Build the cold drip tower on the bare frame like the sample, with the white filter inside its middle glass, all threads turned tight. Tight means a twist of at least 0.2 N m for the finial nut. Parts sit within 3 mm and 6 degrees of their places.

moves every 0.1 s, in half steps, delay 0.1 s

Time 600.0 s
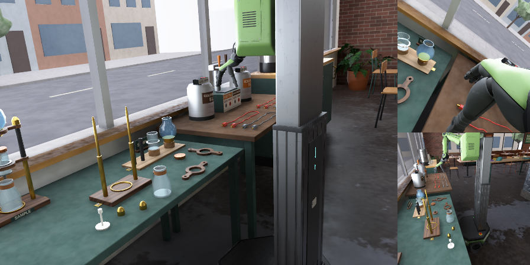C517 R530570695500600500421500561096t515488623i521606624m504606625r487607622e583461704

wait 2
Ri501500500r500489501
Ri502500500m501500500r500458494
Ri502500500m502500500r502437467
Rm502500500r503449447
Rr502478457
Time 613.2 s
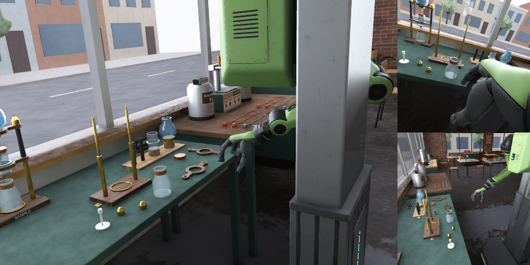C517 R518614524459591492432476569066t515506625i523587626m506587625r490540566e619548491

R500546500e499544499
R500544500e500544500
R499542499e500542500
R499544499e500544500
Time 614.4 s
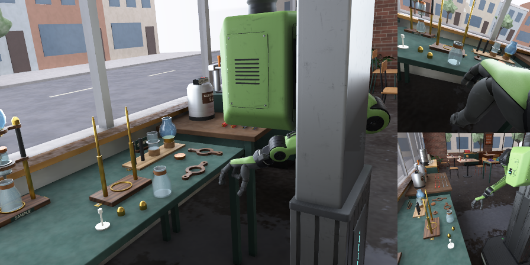C517 R518635524459591491432476569066t515506625i523587626m506587625r490540566e619569492

R490496505500502500500
R478492510501504501500
R465488517504506501500
R454486524504510501500
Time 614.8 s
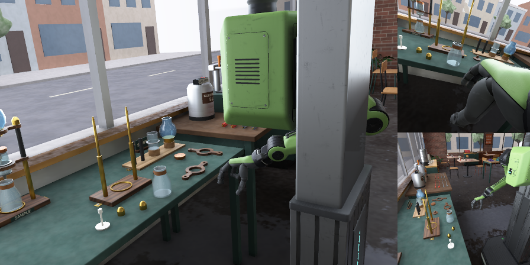C517 R515634526459591493433475570066t515506625i523587626m506587625r490540566e616573491

R443482530503512503500
R434476535504514504500
R427472539504514501500
R421468539504514501500
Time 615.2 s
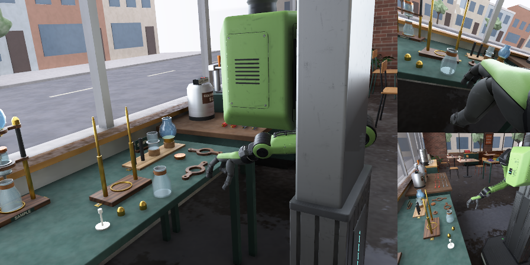C517 R504630532457590499440472575066t515506625i523587626m506587625r490540566e608581489

R417466541503512503500
R417468541501510501500
R416468540500510500500
R416470540499508499500
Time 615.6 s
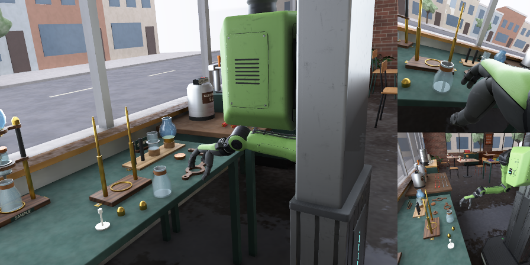C517 R486623541456590505447470579066t515506625i523587626m506587625r490540566e588593489

R414472538497506497500
R415474537496504499500
R421476531496502499500
R429480525496500499500
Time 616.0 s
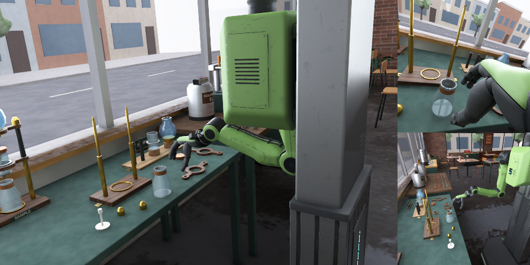C517 R465617550457590504451473583066t515506625i523587626m506587625r490540566e558600494

R440486519496500499500
R453492514496500499500
R472504507
R490514502500498500500
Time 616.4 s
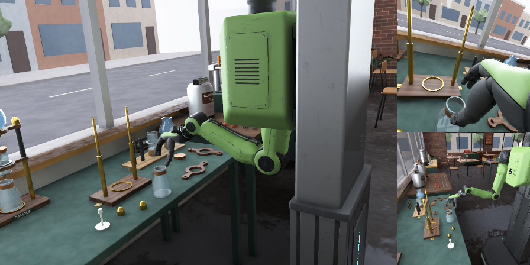C517 R454614554459591501450476583066t515506625i523587626m506587625r490540566e547599497

hold
R501504501500500500500
hold
R500500500
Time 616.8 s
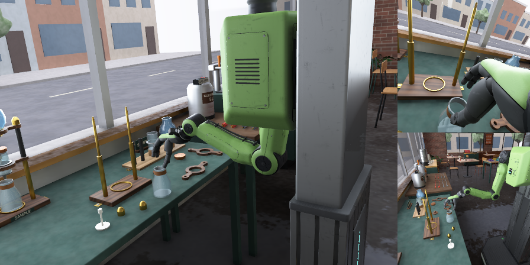C517 R453616554459591501450477583066t515506625i523587626m506587625r490540566e546599497

R499500499
R499512499
R496524499500498500500
R497536497
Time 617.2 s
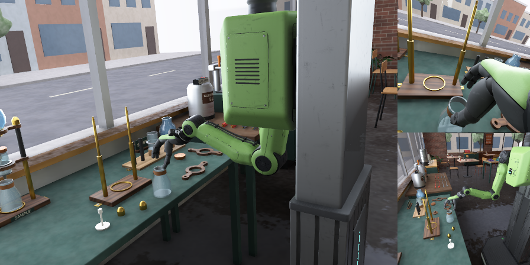C517 R453618554459591501449477583066t515506625i523587626m506587625r490540566e546599497

R499540499
R500536500
R500526500
R500514500
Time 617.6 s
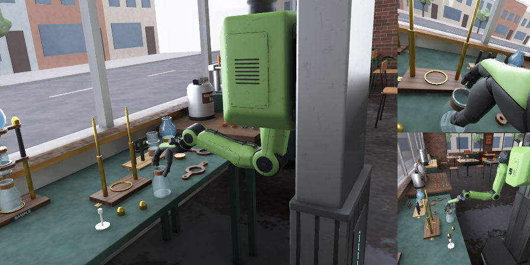C517 R452626554459591500449477583066t515506625i523587626m506587625r490540566e547600495

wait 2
Rt500504500i500497500m500496500
Rt500505500i500496500m500495500
Ri500496500m500495500
Rt500504500i500496500m500495500
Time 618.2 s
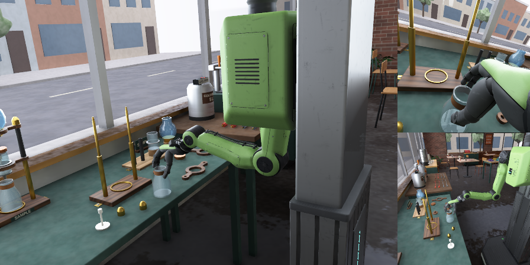C517 R452627554459591500449477583059t515510625i523584626m506583625r490540566e547600495

Rt500504500i500496500m500495500
Ri500495500m500495500
Rt500503500i500495500m500501500
Rt500504500i500495500
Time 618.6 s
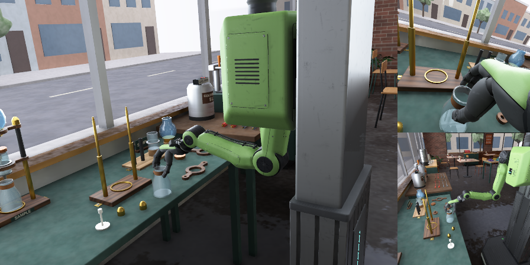C517 R452627554459591500449477583051t515514625i523580626m506579625r490540566e547600495

Rt500504500i500500499
Rt500504500i500501500
Rt500504500
Rt500504500
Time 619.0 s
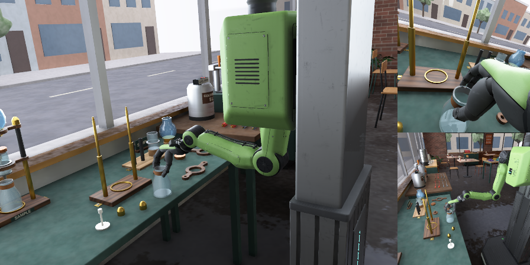C517 R452627554459591500449477583048t515518625i524579625m506581625r490540566e547600495

Rt500505500
Rt500503499i500497500m500498500
Rt500511498i499493499m500494499r500500498
Rt501518495i499488498m500490498r500500497
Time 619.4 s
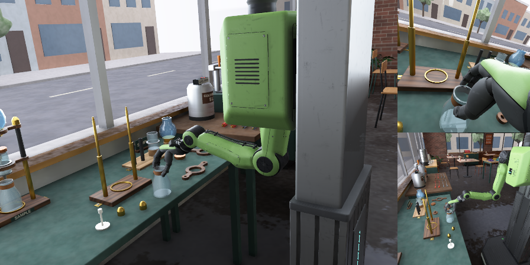C517 R452627554459591500449477583044t515521624i524580626m506580625r490540565e547600495

Rt501520495i499488498m500490498
Rt502521495i499488499m500490498r500500497
Ri499488498r500500497
hold
Rr500501497
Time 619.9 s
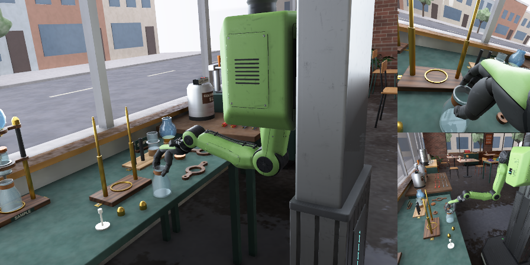C517 R452627554459591500449477583042t515522624i524578625m506579625r490540561e547600495

R501498499
R500488500
R497474500r500501498
R485462502501498501500
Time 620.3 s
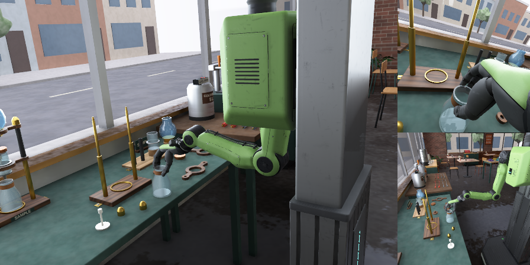C517 R452625554459591500449477583042t515521624i524578625m506578625r490541558e546600496

R470458503
R447460508500496500500t502522494r500501499
R426464511500494500500
R411470512500492500500
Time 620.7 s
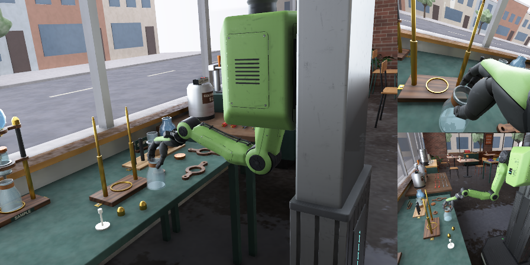C517 R446618555459591500447476582042t515521624i524578625m506578625r490542557e539598498

R406476512500490500500
R407484516500492500500
R412492520500494503500
R425500524501496501500
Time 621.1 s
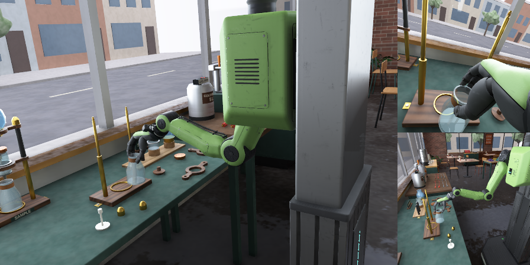C517 R425613558459591497442477578042t515521624i524578625m506578625r490543556e521592503

R440502521500496500500
R456506516
R469510513
R485516508
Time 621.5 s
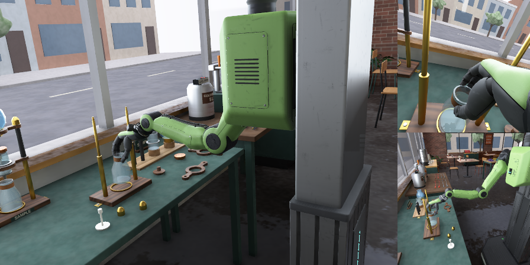C517 R411614563459591495440477576042t515521624i524578625m506578625r490543556e508583509

R497518503
R503512500
R503504500
hold
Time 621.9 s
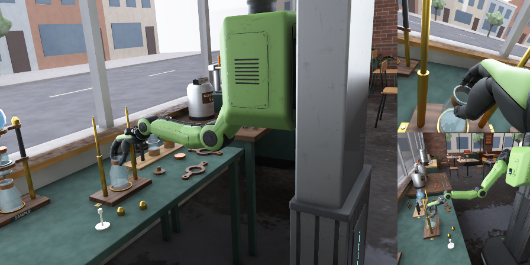C517 R409617564459591496440477576042t515521624i524578625m506578625r490543556e508582510

hold
R500500503500498497500
R497500506501498493500
R496502504501496493500
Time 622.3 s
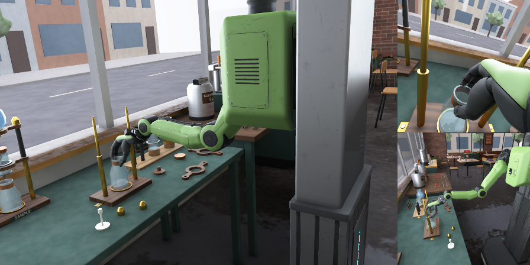C517 R409617564460592495439477576042t515521624i524578625m506578625r490543556e507581510

R497508503501498493500
R499512501
R500512500
R501514499500500500500
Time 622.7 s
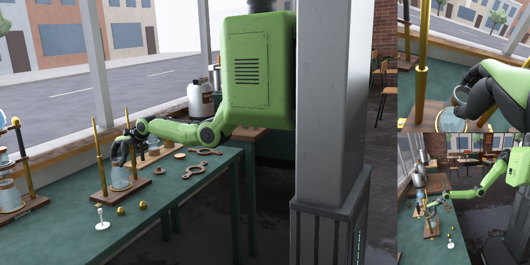C517 R409620565464593495437480575042t515521624i524578625m506578625r490543556e505580511

R500512500
R500506500t503521495
hold
hold
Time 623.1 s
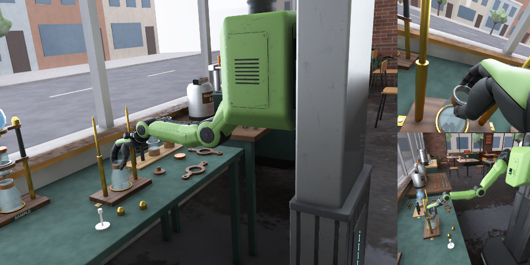C517 R409622565464593495437480575042t516521624i524578625m506578625r490543556e505580511

R500500500t501511498i499494500m500495499
Rt499500500i500500501m500500501
Rt499499500i500501500m500502500
Rt499498500i500503500m500503500
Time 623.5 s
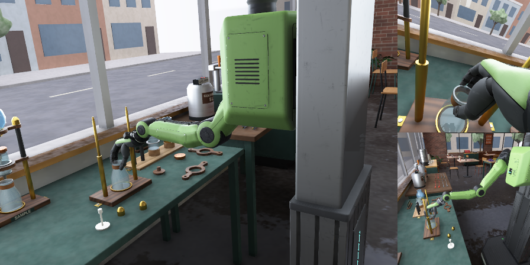C517 R409622565464593495437480575043t516520625i524578626m506579625r490543556e505580512

R501502499t500497499i500504499m500504499
Rt500491500i500506500m500506500r500499502
Ri500503500m500503500r500499505
Ri500501500m500500501r500499505
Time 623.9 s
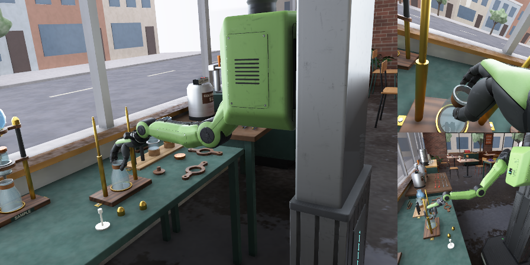C517 R409622565464593495437480575056t515514624i524584625m506584625r490542557e505580511

Rt500498500i500499500m500498500r500499506
Rr500499505
R500492500r500499504
R500480500
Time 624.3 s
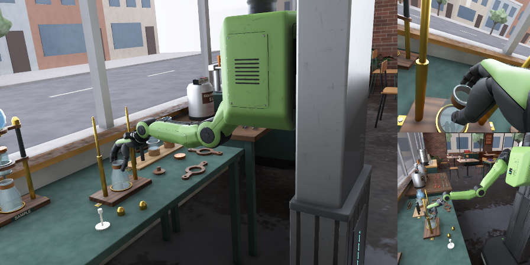C517 R409622565464593495437480575058t515510625i524584625m506583625r490541564e505580511

R501466499t500491500i500508500m500509500
R504456496t500483500i500517500m500517500
R518460486499500499500t500479498i499518499m500522500
R537474474494502497500t500486498i499511499
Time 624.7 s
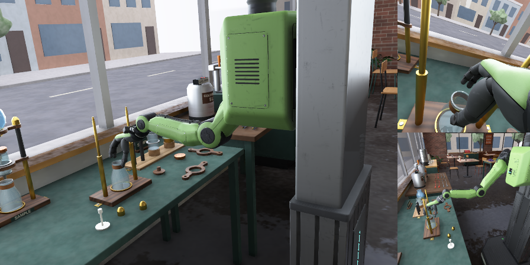C517 R410615565464593495437480575075t515502625i524592626m506592625r490540566e506580511

R559486470490506496500i500506499m500507500
R577490475490510496500
R590496487490514493500i500502500
R595500505490518491500
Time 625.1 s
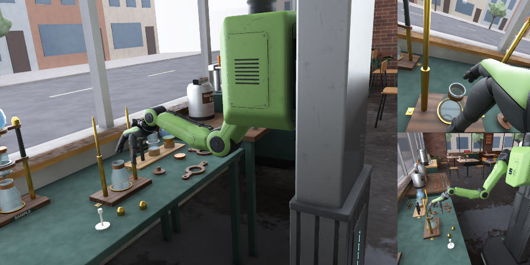C517 R424611558466594491441486580096t515488623i524605624m506606625r490540566e518590506

R595502526491522489500
R591504542492524488500
R588506552494526486500
R584508559495528488500
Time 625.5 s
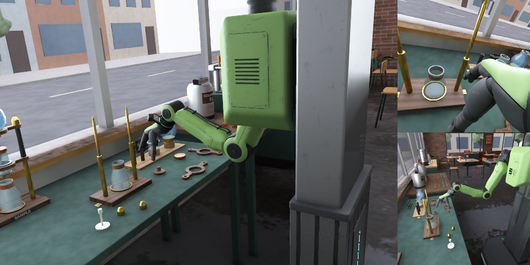C517 R443611563471595490453495588096t515488623i523604625m506606626r490540566e527592509

R581508560495528488500
R576506553498526487500
R569504546499524489500
R557504538498520490500
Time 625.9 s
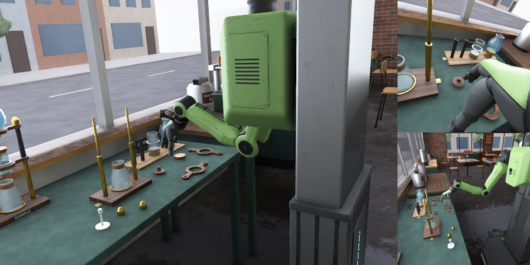C517 R462613576478597492474502597096t515488623i523604625m506606626r490540566e540591519

R542502528500514492500
R531502520500510494500
R518502513500506497500
R507500507
